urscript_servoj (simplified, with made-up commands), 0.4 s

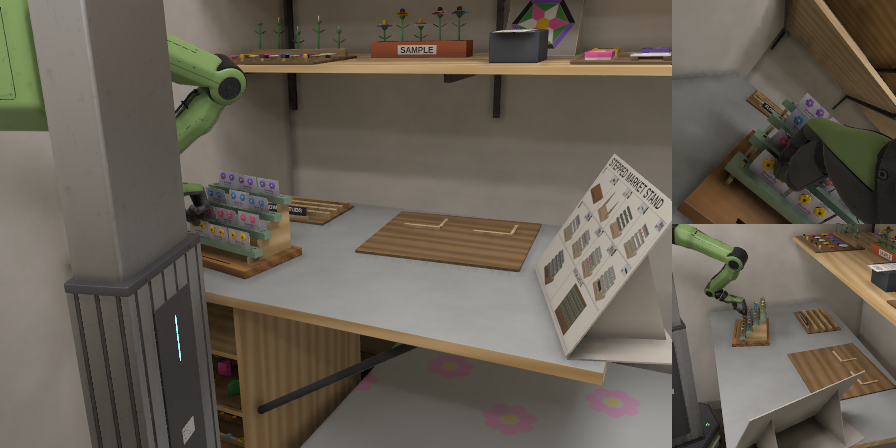R joints -62 50 119 -101 146, 8 -489 88, -23 -24 -94, -35 -88 31, 0, tips 21 47 122, 21 58 126, 6 34 78, -10 33 67. Torso joints 805. Base. Camera -696 947 559, 23 -93 -30, -97 -23 -3
servoj([-1.0833, 0.8668, 2.0767, -1.7578, 2.5528])
rq_move(255)
set_thumb([0.021, 0.047, 0.122])
set_index([0.021, 0.058, 0.126])
set_middle([0.006, 0.034, 0.078])
set_ring([-0.010, 0.033, 0.067])
set_torso([0.805])
set_base([0.000, 0.000, 0.0000])

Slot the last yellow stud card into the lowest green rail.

servoj([-1.0870, 0.8680, 2.0814, -1.7601, 2.5556])
set_thumb([0.021, 0.045, 0.123])
set_index([0.021, 0.057, 0.125])
set_torso([0.801])
